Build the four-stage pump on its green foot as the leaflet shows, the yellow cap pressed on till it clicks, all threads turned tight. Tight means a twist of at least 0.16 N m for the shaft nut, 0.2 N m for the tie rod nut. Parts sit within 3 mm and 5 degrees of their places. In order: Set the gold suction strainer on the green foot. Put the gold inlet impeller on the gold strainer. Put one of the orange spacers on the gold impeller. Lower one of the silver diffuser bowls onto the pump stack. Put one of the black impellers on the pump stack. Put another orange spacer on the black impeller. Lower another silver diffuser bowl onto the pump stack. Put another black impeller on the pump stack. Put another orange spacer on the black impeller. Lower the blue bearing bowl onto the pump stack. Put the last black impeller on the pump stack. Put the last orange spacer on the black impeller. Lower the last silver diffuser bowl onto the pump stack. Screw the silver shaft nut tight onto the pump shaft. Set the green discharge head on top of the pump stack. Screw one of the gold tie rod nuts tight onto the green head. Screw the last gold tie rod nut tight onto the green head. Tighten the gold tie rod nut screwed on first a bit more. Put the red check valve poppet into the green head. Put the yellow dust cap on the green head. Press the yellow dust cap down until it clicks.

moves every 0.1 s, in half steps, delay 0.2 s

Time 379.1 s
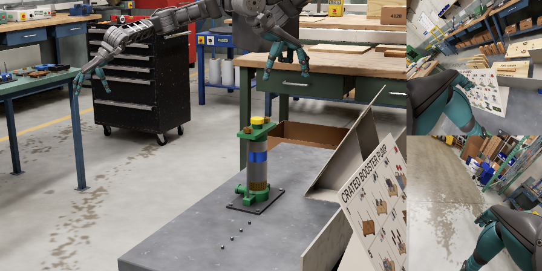C516 R391605769500600500402500478096t515488623i521606624m504606625r487607622e457549855 L555563620500600500405500468096t515512623i523396625m506394626r490460566e605486649

hold
hold
hold
hold
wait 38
done
